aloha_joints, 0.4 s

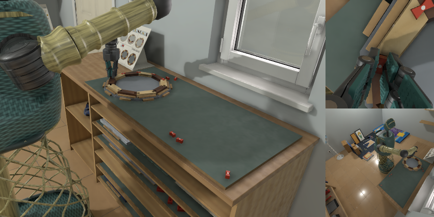R joints 110 -2 67 102 -74 -64 55, 548 268 69, 0 0 -100, 66 -75 0, 14. Torso joints 612. Base. Camera -25 -1106 625, 50 73 -46, 84 -54 5
[1.913, -0.037, 1.174, 1.784, -1.294, -1.117, 0.962, 0.12, 0.612, 0.000, 0.000, 0.000]

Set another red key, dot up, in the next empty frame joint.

[1.911, -0.033, 1.185, 1.786, -1.296, -1.132, 0.964, 0.00, 0.612, 0.000, 0.000, 0.000]
